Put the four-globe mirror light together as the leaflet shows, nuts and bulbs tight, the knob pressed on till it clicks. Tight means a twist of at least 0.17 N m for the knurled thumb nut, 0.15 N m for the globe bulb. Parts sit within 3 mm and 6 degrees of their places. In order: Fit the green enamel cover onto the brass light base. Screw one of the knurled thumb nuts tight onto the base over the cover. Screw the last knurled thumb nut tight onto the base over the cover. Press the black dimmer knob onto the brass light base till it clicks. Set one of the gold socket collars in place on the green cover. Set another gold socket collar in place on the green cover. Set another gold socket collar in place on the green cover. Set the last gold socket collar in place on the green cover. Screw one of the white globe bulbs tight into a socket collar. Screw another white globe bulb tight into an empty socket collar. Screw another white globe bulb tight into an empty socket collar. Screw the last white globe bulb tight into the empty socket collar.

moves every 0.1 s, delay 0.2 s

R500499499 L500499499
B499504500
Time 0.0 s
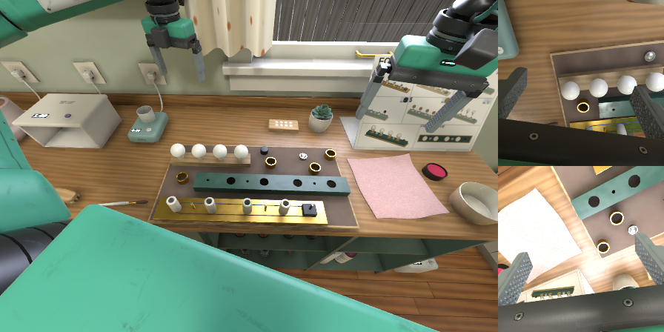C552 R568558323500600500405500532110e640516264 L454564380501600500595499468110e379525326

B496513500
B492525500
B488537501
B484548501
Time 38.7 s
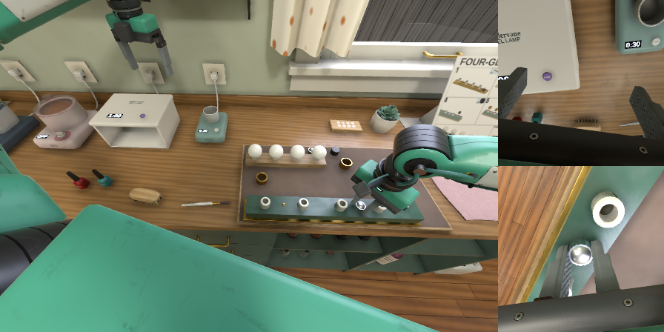C552 R573615306500600500460500592022e651539258 L430564388501600500595499468110e370531320

R499500499500558500500
R499500500500559500500
R499500500501559500500e500500501
R499500500501559501500
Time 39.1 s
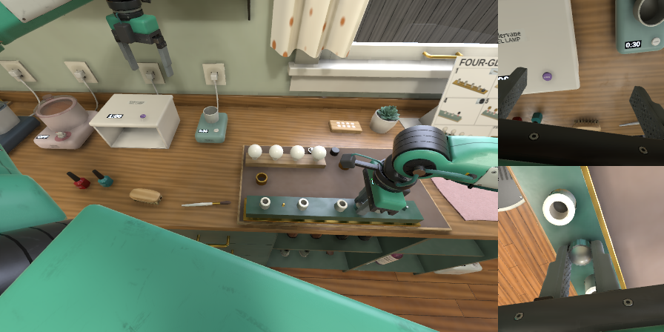C552 R573616306500600500542500591022e651539258 L430564388501600500595499468110e370531320

R499500500501559501500e498498501
R499500500501558500500
R499500500500558500500
R500500500501559500500e499499501
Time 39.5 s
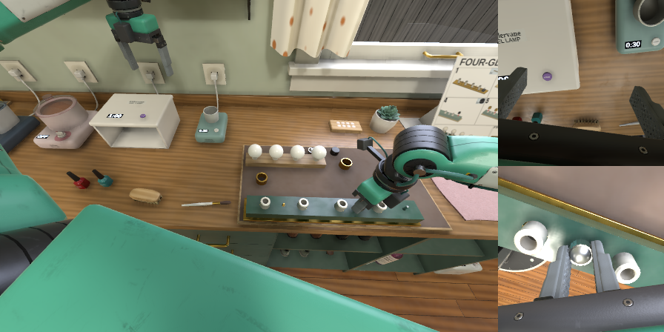C552 R573615306500600500596500529022e651538258 L430564388501600500595499468110e370531320

R500500500501559500500
R500500500500558500500
R500500500500558500500e499499502
R500500500500559500500
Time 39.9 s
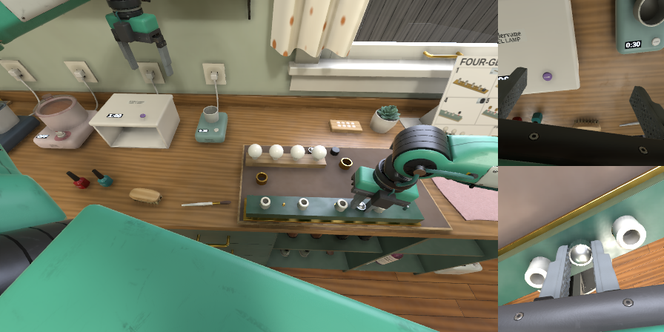C552 R573615306500600500580500440022e651538258 L430564388501600500595499468110e370531320

R500500500500559500500e500498501
R500500500501558500500
R500500500501554500500e500499501
R500500500500535500500
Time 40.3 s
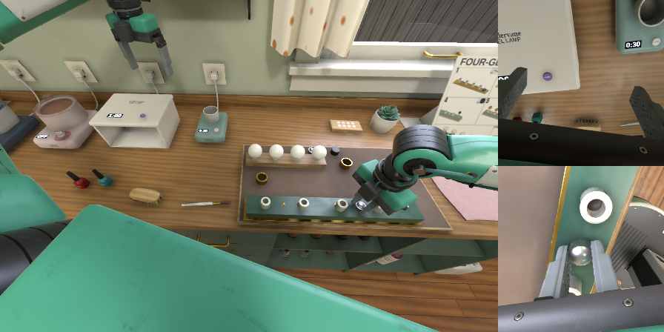C552 R573615306500600500518500402022e650537258 L430564388501600500595499468110e370531320

R500500500500514500500
hold
hold
R500500499500500500511
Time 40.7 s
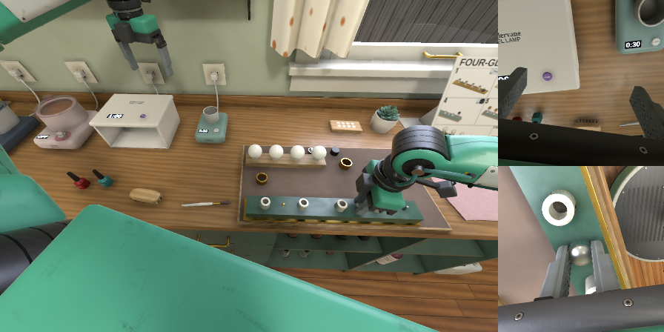C552 R573616306500600500477500403022e650537259 L430564388501600500595499468110e370531320

hold
hold
hold
R501499499501495500500
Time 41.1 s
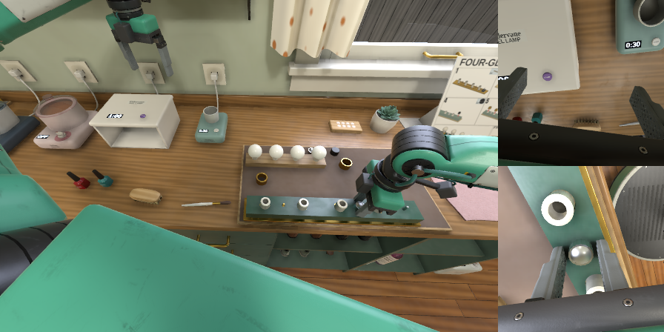C552 R573616306500600500476500403033e650537259 L430564388501600500595499468110e370531319

R501499499501475500500
R501500499500453500500e500500500
R500500498500441500500
R500499499500438500500
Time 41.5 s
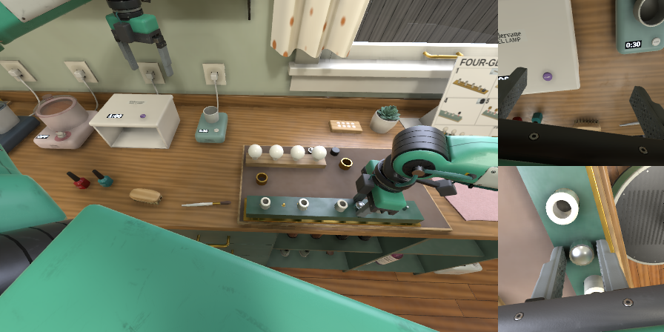C552 R573616306500600500500500400033e651538258 L430564388501600500595499468110e370531319

R501499499500438500500e499500501
R501499499500438500500
R500499499501438500500
R500499499501438500500e499501501
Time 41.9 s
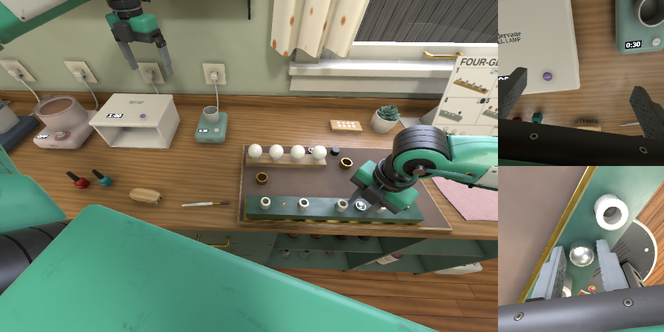C552 R573616306500600500577500436033e651537258 L430564388501600500595499468110e370531319

R500499499500438500500
R500499499500438500500
R501500499500439500500e501504500
R501500499501439500500
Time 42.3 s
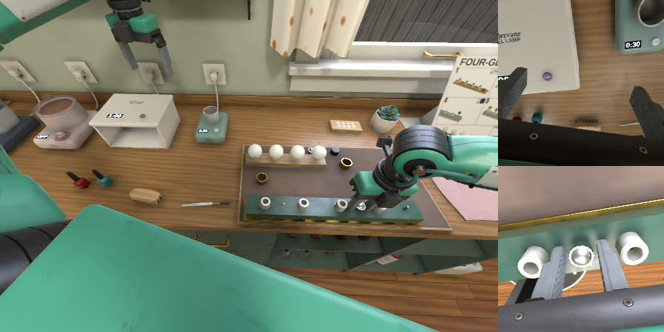C552 R573615306500600500595500531033e651539258 L430564388501600500595499468110e370531319

R501499499501438500500e499500500
R500499499500438500500 Le502497501
R500499499500438499500
R500499499500438500500
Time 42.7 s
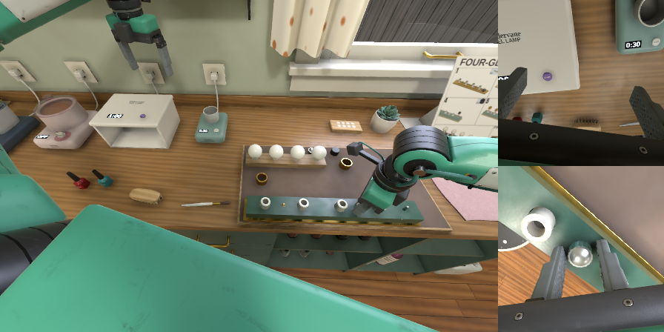C552 R573615306500600500536500593033e651538258 L430564388501600500595499468110e370531319

R500500499500438500500e500502501
R501499499500438500500
R500499499500438500500
R500499498500441500500e499500501
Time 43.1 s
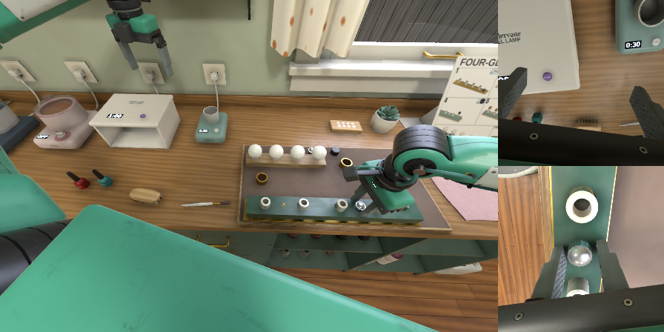C552 R573616306500600500460500592033e651540258 L430564388501600500595499468110e370530319

R500500499500453500500
R500500499500468500467
R500499499500484500500
R500499499501495500500
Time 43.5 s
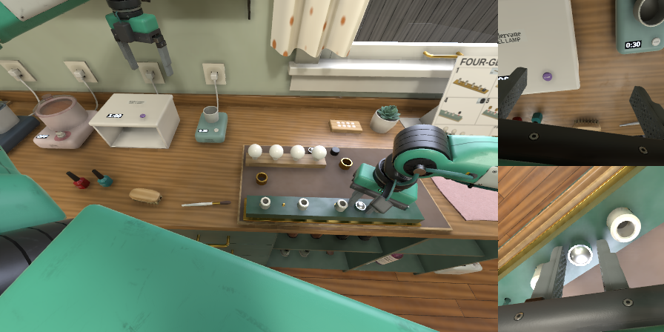C552 R573615306500600500408500540030e651540258 L430564388501600500595499468110e370530319

hold
R500499500500504500500
R500499500500524500500
R500499500500545500500e500498501
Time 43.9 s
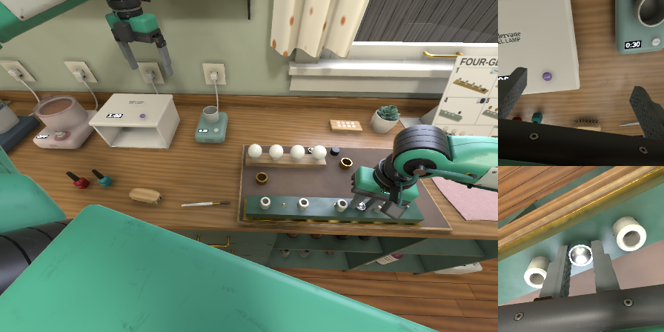C552 R573615306500600500406500533022e651540258 L430564388501600500595499468110e370530319

R500499500500556500500
R500499500500559500500
R500499500500560500500e498498502
R500499500500559500500
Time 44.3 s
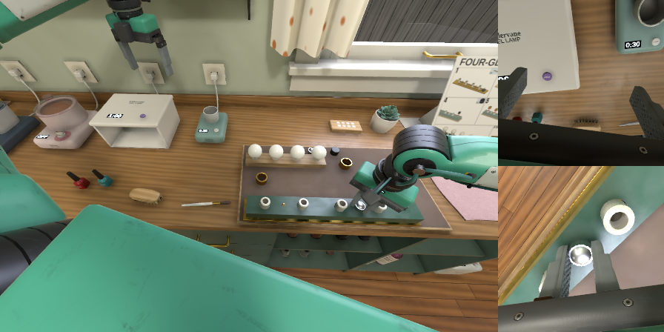C552 R573616306500600500441500581022e651540258 L430564388501600500595499468110e370530319

R500499500500559500500
R499499500500559500500e499497502
R499499500500559500500
R499499500500559500500
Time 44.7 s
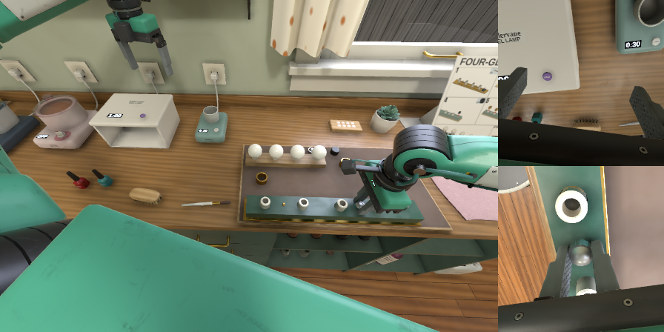C552 R573615306500600500531500595022e651539258 L430564388501600500595499468110e370530319

R499499500500560500500e500500501
R500499500501560500500
R500499500501559500500e499498501
R500499500500559500500
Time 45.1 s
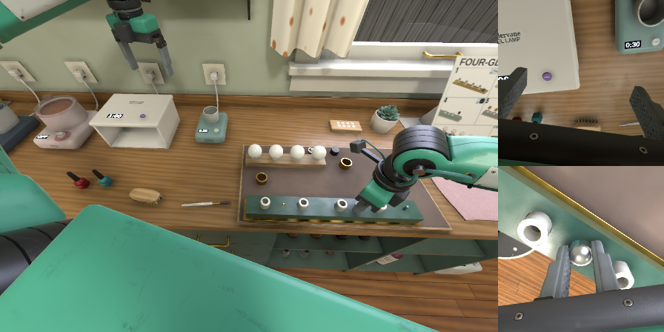C552 R573616306500600500587500549022e651539258 L430564388501600500595499468110e370530319

R500499500500559500500e498496502
R500500500501560500500
R500500500501560500500
R500500500500559500500e499499502
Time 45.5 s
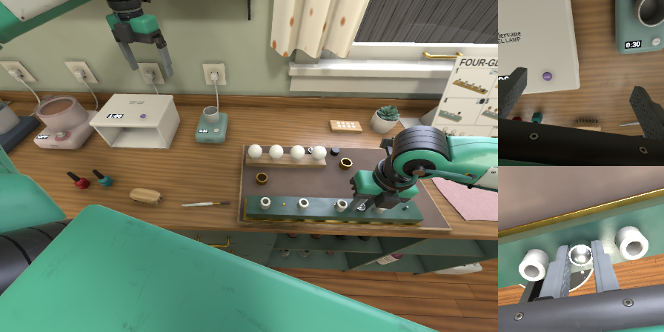C552 R573616306500600500595500468022e651538258 L430564388501600500595499468110e370531319

R500500500500559500500
R500500500500559500500
R500500500500559500500e500499501
R500500500500555500500
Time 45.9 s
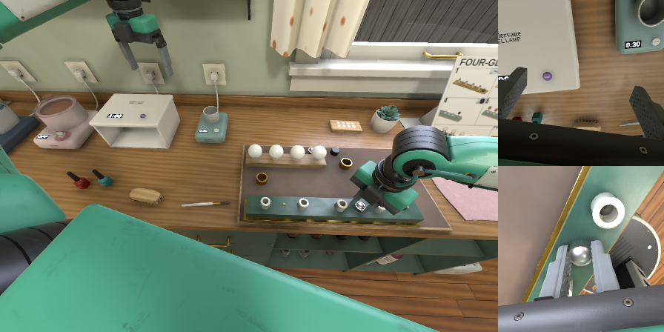C552 R573616306500600500529500404022e651538258 L430564388501600500595499468110e370530319

R500500500500536500500
R500500500500515500500
hold
hold
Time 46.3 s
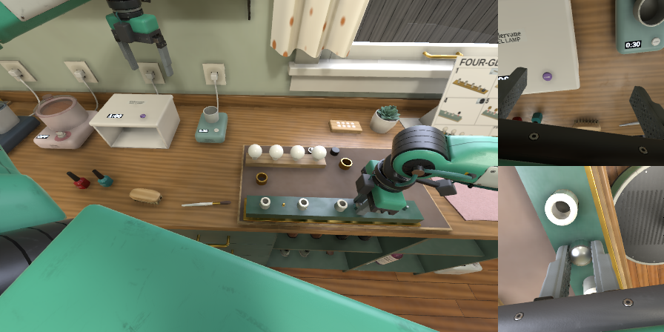C552 R573616306500600500478500402022e650537258 L430564388501600500595499468110e370530319

R500500500500500500511
hold
hold
hold
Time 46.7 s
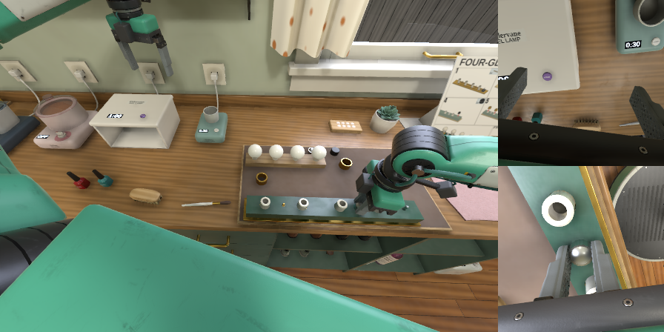C552 R573616306500600500477500403033e650537259 L430564388501600500595499468110e370530319

R501499498500496500500
R501499498501477500500e499499500
R500499498501457500500
R500499499500446500500
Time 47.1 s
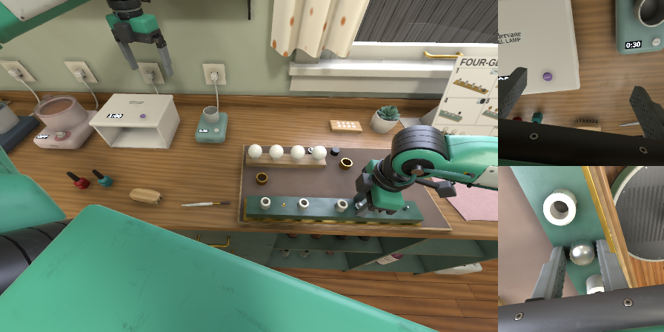C552 R573616306500600500482500402033e650537258 L430564388501600500595499468110e370530319

R501499499500443500500e500501500
R501499499500442500500
R500499499500443500500
R500500499500443500500e500501501
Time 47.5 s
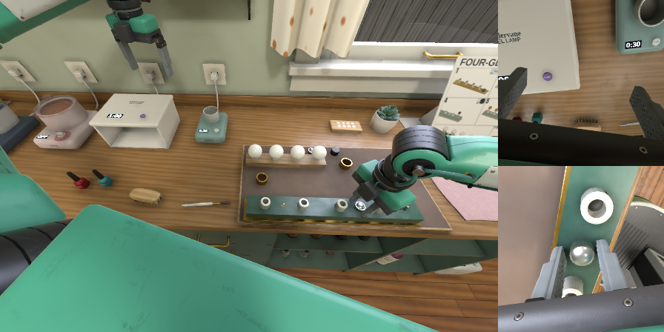C552 R573616306500600500564500423033e651538258 L430564388501600500595499468110e370530319

R500500499501443500500
R501499499501443500500
R501499499500443500500e499501501
R501499499500443500500
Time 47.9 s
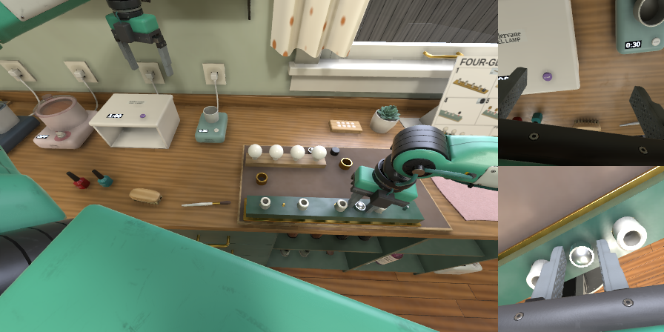C552 R573616306500600500600500495033e651539258 L430564388501600500595499468110e370530319

R500499499500443500500
R500499499500443500500e500501501
R500499499501445500500
R500499499501456500500
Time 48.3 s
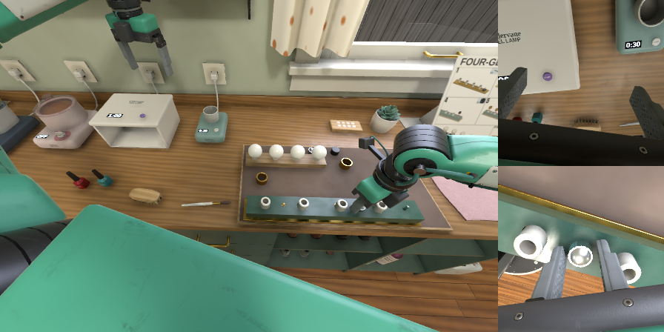C552 R573615306500600500572501569033e651539258 L430564388501600500595499468110e370530319

R501500498500469500500
R501500499500484500500
hold
hold
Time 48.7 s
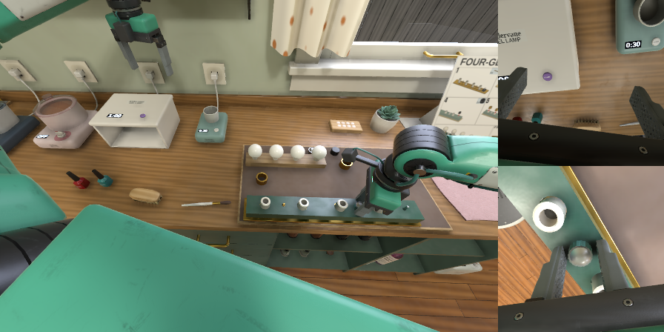C552 R573615306500600500532500595033e651540258 L430564388501600500595499468110e370530319

R500499499500500500467
hold
hold
hold
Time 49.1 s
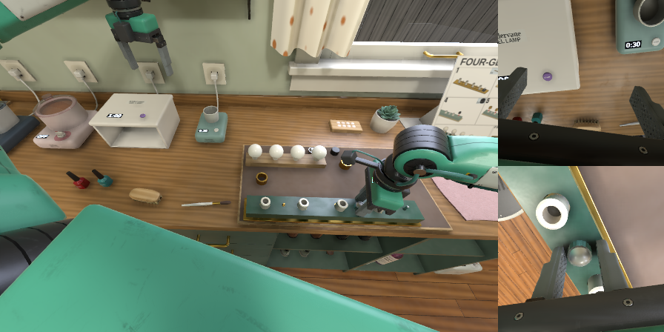C552 R573615306500600500531500595023e651540258 L430564388501600500595499468110e370530319

R501499500500504500500
R501499500500523500500e498496502
R501499500500543500500
R501499500500554500500
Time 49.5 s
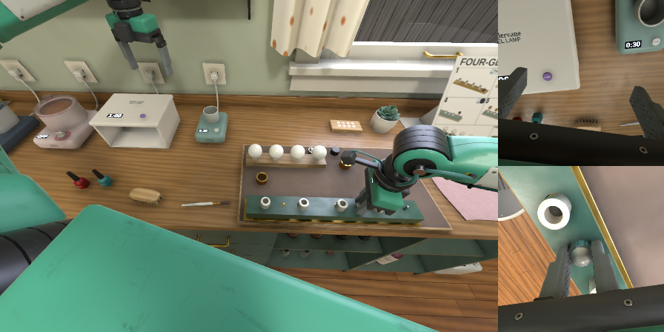C552 R573616306500600500543500590022e651539258 L430564388501600500595499468110e370530319

R501499500500556500500e499498501
R500499499500557500500
R500499499500557500500
R500499499500557500500e500500501
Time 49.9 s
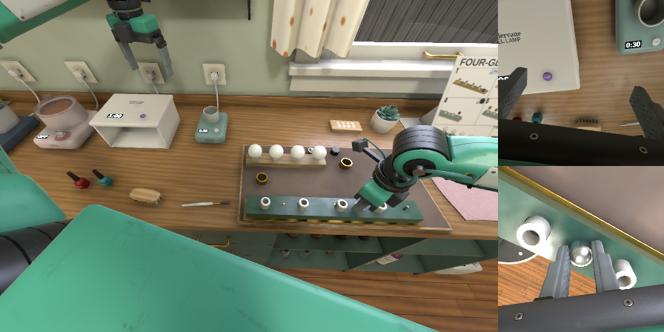C552 R573616306500600500590500545022e651538258 L430564388501600500595499468110e370530319

R500499499500558500500
R500500499500558500500e500498501
R500500499500553500500
R499500499500534500500
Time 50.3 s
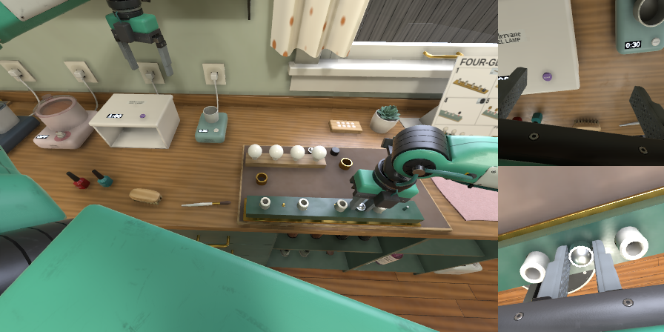C552 R573616306500600500590500456023e651538258 L430564388501600500595499468110e370531319

hold
hold
hold
R500499499501515500500e499498500
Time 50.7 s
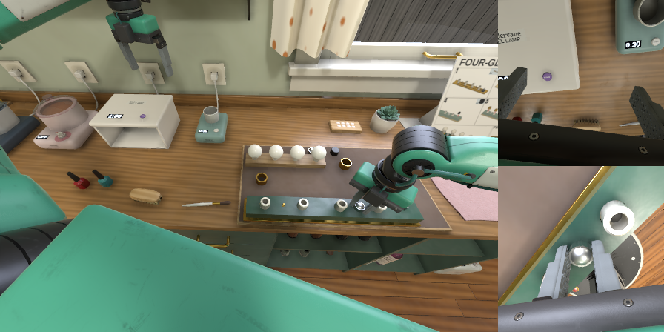C552 R573616306500600500573500432024e650538258 L430564388501600500595499468110e370531319

R500499500501528500500
R499499500500534501500
R499499499500532501500
R499499500500521500500e499497502
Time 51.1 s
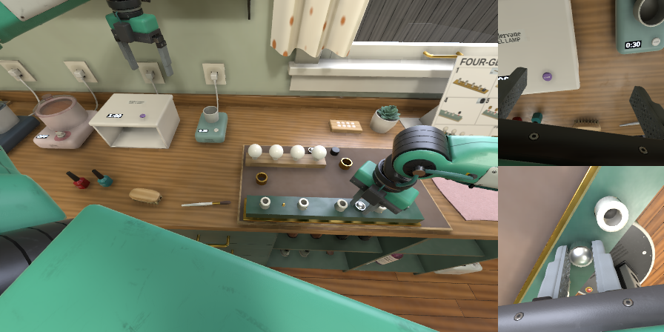C552 R573615306500600500549500413024e651538258 L430564388501600500595499468110e370530319

hold
hold
hold
R500499500501517501500
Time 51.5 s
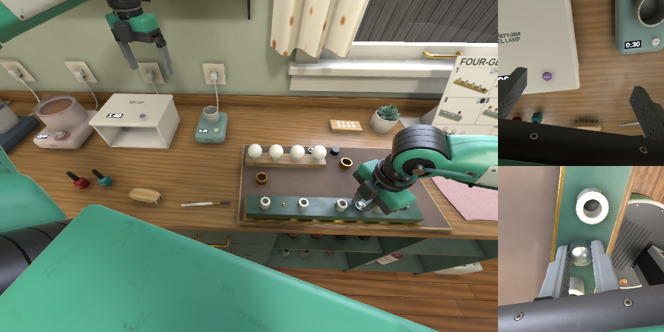C552 R573615306500600499532499405022e650537259 L430564388501600500595499468110e370530319

R500499500501530501500
R500499500500525500500
R500499500500511500500
hold
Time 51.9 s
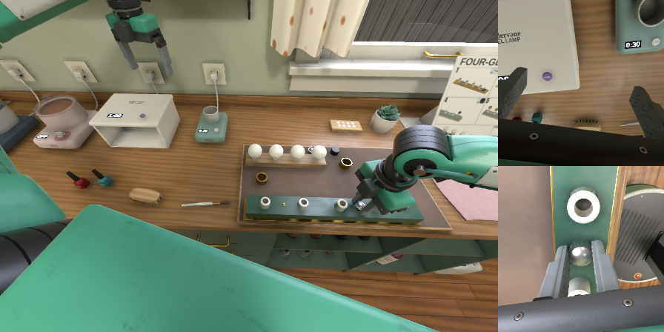C552 R573615306500600500508500400024e650537258 L430564388501600500595499468110e370530319

hold
R500500500501501500510
hold
hold
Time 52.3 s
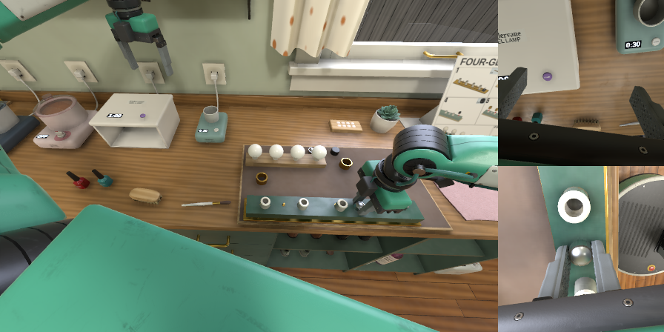C552 R573615306500600500504500400024e650537258 L430564388501600500595499468110e370530319

hold
R500497499
R500486499
R501473499
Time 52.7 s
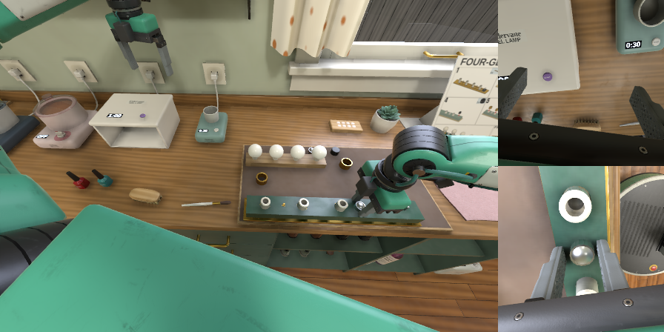C552 R573615306500600500503500400034e650537258 L430564388501600500595499468110e370530319

R501459498e498480492
R500451498500498500500e496475492
R498454503500490500500
R497465509499480500505
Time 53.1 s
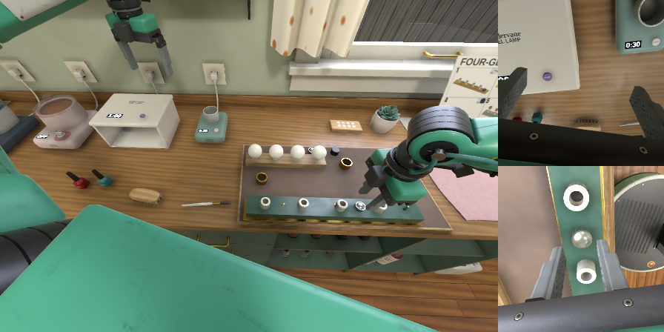C552 R573598306500600501505501400034e650530255 L430564388501600500595499468110e370530319

R495479517499465500500
R493489524500453500500
R492496526500447500500e489503524
R492498527501445500500
